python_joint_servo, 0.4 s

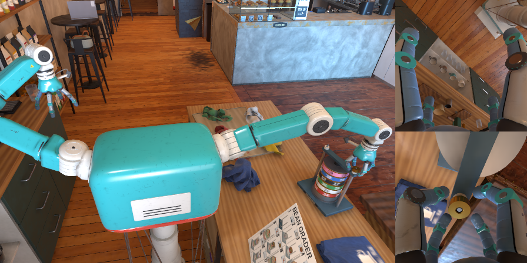R joints 41 117 -129 44 -3 71 -164, -18 -854 280, 1 1 -100, -34 -94 -1, 46, tips 0 -30 123, 30 0 123, 0 30 123, -29 0 123. L joints 101 92 -60 108 -57 115 -42, 333 375 522, 0 0 -100, 0 -100 0, 126, tips 0 73 123, 73 0 123, 0 -73 123, -73 0 123. Torso joints 597. Base. Camera -685 9 1073, 79 -17 -59, -20 -98 2
right.servo_j([0.717, 2.038, -2.259, 0.764, -0.055, 1.244, -2.867])
right.gripper.move(0.046)
right.move_thumb(0.000, -0.030, 0.123)
right.move_index(0.030, 0.000, 0.123)
right.move_middle(0.000, 0.030, 0.123)
right.move_ring(-0.029, 0.000, 0.123)
left.servo_j([1.769, 1.601, -1.050, 1.878, -1.002, 2.009, -0.738])
left.gripper.move(0.126)
left.move_thumb(0.000, 0.073, 0.123)
left.move_index(0.073, 0.000, 0.123)
left.move_middle(0.000, -0.073, 0.123)
left.move_ring(-0.073, 0.000, 0.123)
torso.move(0.597)
base.move(0.000, 0.000, 0.000)

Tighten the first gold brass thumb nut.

right.servo_j([0.716, 2.041, -2.248, 0.767, -0.068, 1.244, -2.865])
right.gripper.move(0.030)
right.move_thumb(0.000, -0.020, 0.123)
right.move_index(0.020, 0.000, 0.123)
right.move_middle(0.000, 0.021, 0.123)
right.move_ring(-0.019, 0.000, 0.123)
